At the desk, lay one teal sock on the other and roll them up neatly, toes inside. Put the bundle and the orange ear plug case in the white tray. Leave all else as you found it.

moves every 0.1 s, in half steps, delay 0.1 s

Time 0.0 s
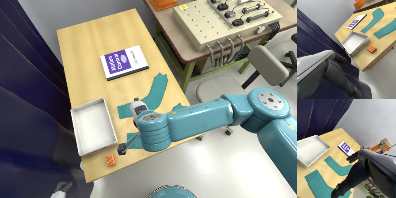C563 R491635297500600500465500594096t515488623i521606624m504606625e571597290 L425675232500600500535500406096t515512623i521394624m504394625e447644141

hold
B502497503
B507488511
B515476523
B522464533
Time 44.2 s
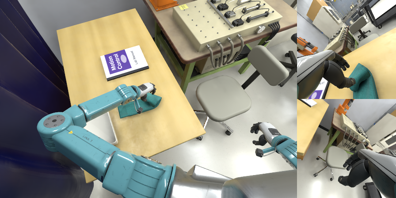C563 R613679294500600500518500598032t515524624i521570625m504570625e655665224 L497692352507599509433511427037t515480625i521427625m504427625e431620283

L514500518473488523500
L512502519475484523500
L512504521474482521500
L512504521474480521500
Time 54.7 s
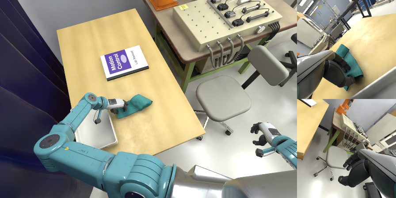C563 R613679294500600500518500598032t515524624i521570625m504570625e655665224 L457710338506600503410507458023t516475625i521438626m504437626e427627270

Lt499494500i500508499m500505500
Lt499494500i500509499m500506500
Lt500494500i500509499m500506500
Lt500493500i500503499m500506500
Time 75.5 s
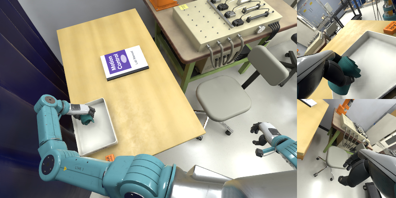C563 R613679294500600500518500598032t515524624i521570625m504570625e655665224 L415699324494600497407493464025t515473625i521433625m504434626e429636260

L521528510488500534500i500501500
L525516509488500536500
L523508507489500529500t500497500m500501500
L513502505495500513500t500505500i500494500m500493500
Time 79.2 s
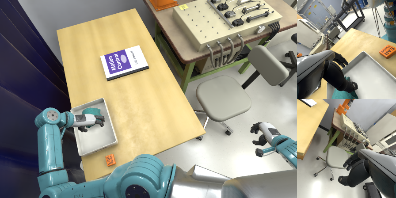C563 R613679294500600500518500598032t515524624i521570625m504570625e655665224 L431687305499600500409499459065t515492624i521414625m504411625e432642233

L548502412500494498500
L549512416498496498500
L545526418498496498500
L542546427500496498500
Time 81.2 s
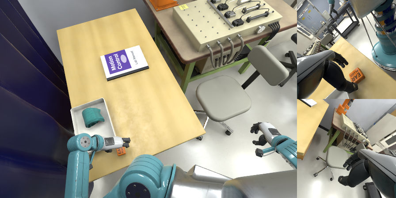C563 R613679294500600500518500598032t515524624i521570625m504570625e655665224 L461698285499600500406499467065t515493624i521414625m504413625e448649211

hold
hold
L498520498500498500500
L498540496500496500500
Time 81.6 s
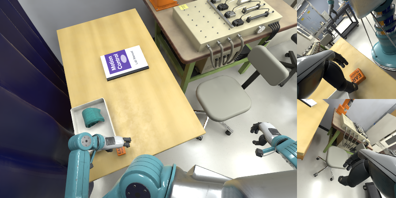C563 R613679294500600500518500598032t515524624i521570625m504570625e655665224 L461698285499600500405499468065t515493624i521414625m504413625e447649212

L498550498
L500546500
L500536500
L500524500
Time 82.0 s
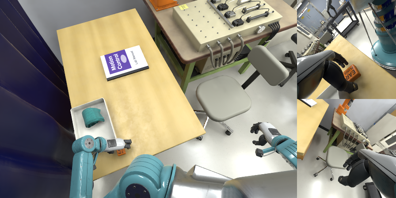C563 R613679294500600500518500598032t515524624i521570625m504570625e655665224 L461707285500600500406499466065t515493624i521414625m504413625e450652212

L500512500
L500504500
hold
Lt500497500i500504500m500503500
Lt500491500i500509500m500508500
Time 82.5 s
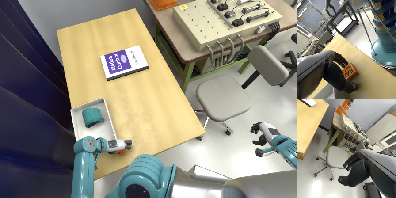C563 R613679294500600500518500598032t515524624i521570625m504570625e655665224 L461710285499600500406499466065t515493624i521414625m504413625e450653212

Lt500488500i500513500m500512500
Lt500488500i500512500m500512500
Lt500490500i500506500m500511500
Lt500496500i500504500m500505500
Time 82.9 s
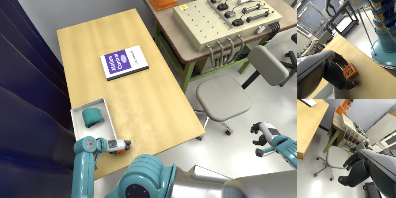C563 R613679294500600500518500598032t515524624i521570625m504570625e655665224 L461710285499600500406499466043t515483624i521426625m504424625e450653212

Lt500502500i499500500m500499500
Lt500496499i500504500m500501500
Lt501489498i500507499m500503499
Lt501484497i500509498m501505499
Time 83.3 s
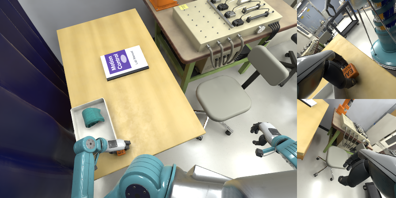C563 R613679294500600500518500598032t515524624i521570625m504570625e655665224 L461710285499600500406499466038t515480624i521428625m504427625e450653212

L500498500t501486497
L500480500t501485497i499511498m500507499
L500462500
L500452500
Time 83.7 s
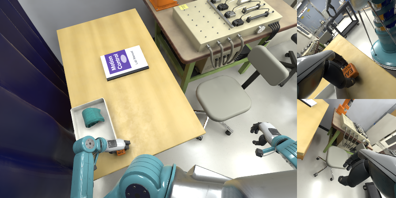C563 R613679294500600500518500598032t515524624i521570625m504570625e655665224 L461707285499600500406499466035t515479624i521429625m504428625e450652212

L500456500
L500472500
hold
hold
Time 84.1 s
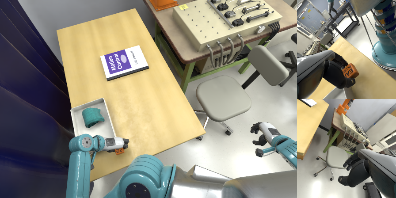C563 R613679294500600500518500598032t515524624i521570625m504570625e655665224 L461700285499600500406499466035t515479624i521429626m504429626e448649211

hold
L485470508
L466442516
L443446527
L424470535
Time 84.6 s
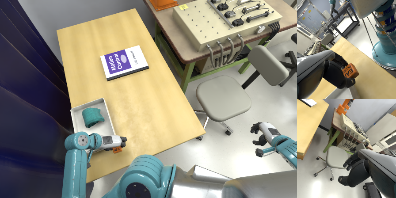C563 R613679294500600500518500598032t515524624i521570625m504570625e655665224 L458694287499600500406499466035t515479624i521429626m504429626e445647213

L410488543
L409500545
L418516540
L433534532
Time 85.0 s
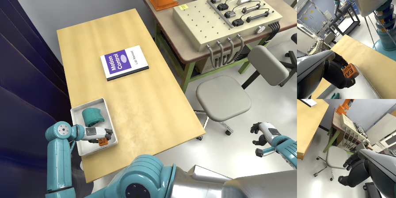C563 R613679294500600500518500598032t515524624i521570625m504570625e655665224 L440690295500600500406500466035t515479624i521429626m504429626e437644223

L456552521
L475562511
L490562503
L498554500
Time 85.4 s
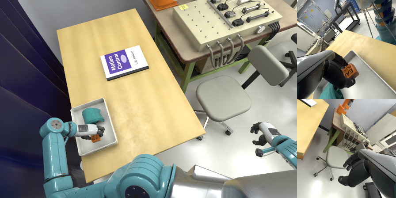C563 R613679294500600500518500598032t515524624i521570625m504570625e655665224 L430700299500600499406500466035t515479624i521429626m504429626e435646232

L500540500
L500526500t500488498i500508498m500504498
L500512500t500496500i500503500m500501500
Lt500501500i500499500m500499500
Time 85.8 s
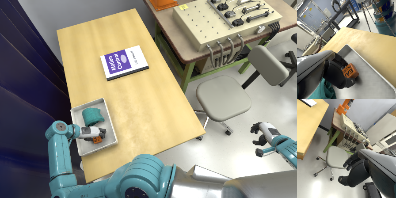C563 R613679294500600500518500598032t515524624i521570625m504570625e655665224 L429709299500600500406500466035t515479624i521429626m504429626e436648234

Lt500501500i500498500m500498500
Lt500501500i500498500m500498500
Lt500502500i500497500m500497500
Lt500505500i500494500m500494500
Lt500507500i500491500m500492500
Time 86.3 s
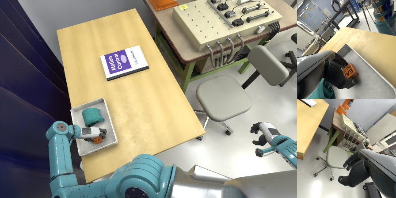C563 R613679294500600500518500598032t515524624i521570625m504570625e655665224 L429709299499600500406499466041t515482625i521426626m503426626e436649234

Lt500505500
Li500496500
Lm501499500
hold
L500496500
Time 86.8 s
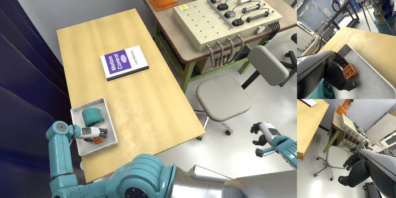C563 R613679294500600500518500598032t515524624i521570625m504570625e655665224 L430709299499600500406499466055t515488625i521418626m504418626e436649234

L500470500
L500440500
L502422498
L502416496
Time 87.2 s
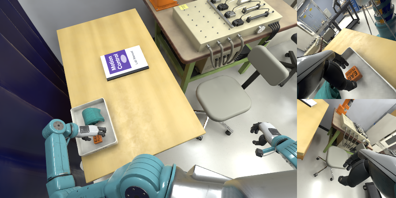C563 R613679294500600500518500598032t515524624i521570625m504570625e655665224 L430701299499600500406499466055t515488625i521418626m504418626e435647232

L503410490
L506404483
L511400475
L513408472
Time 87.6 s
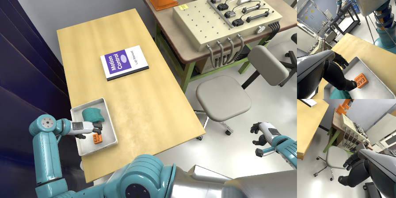C563 R613679294500600500518500598032t515524624i521570625m504570625e655665224 L430684297499600500406499466055t515488625i521418626m504418626e433641229

L508442481
hold
hold
hold
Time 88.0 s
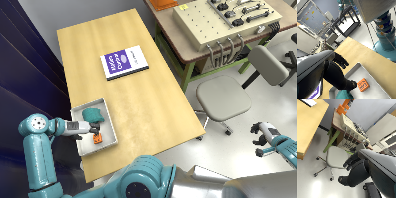C563 R613679294500600500518500598032t515524624i521570625m504570625e655665224 L432671294499600500406499466055t515488625i521418626m504418626e433638225

hold
hold
hold
hold
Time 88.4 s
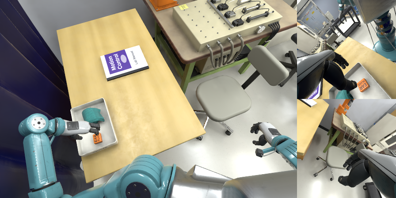C563 R613679294500600500518500598032t515524624i521570625m504570625e655665224 L432671294499600500406499466055t515488625i521418626m504418626e433638226

hold
hold
hold
hold
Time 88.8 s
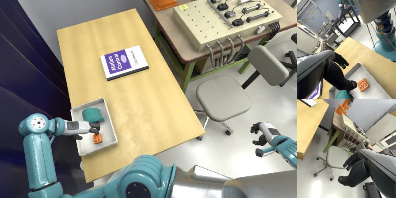C563 R613679294500600500518500598032t515524624i521570625m504570625e655665224 L432671294499600500406499466055t515488625i521418626m504418626e433638226

done
